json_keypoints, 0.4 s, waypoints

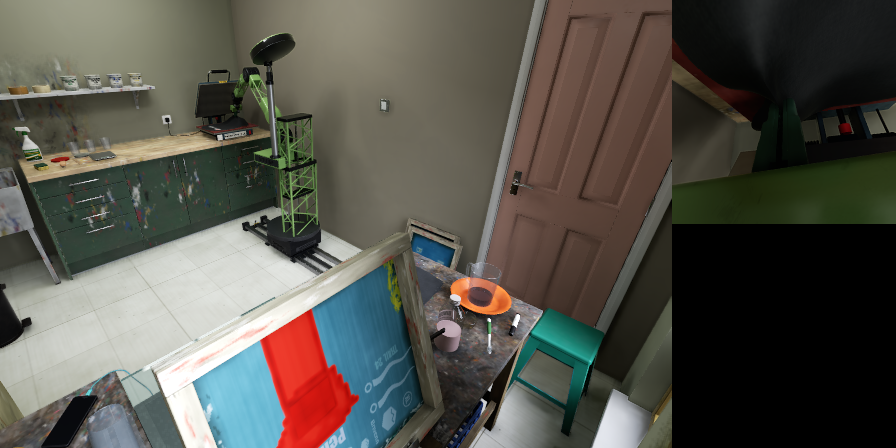R 1081 -241 1075, 47 -11 -87, 10 99 -7, 2. Base. Camera -2151 1899 1736, 58 -67 -46, -76 -65 0
{"arm": {"points": [1023.8, -228.5, 1179.9, 1079.7, -252.1, 1075.8, 1081.8, -230.5, 1074.3]}, "base": [0.0, 0.0, 0.000]}

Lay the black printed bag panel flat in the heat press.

{"arm": {"points": [1022.6, -271.9, 1140.7, 1076.7, -288.3, 1034.4, 1078.6, -268.4, 1034.2]}, "base": [-0.2, 0.0, 0.000]}
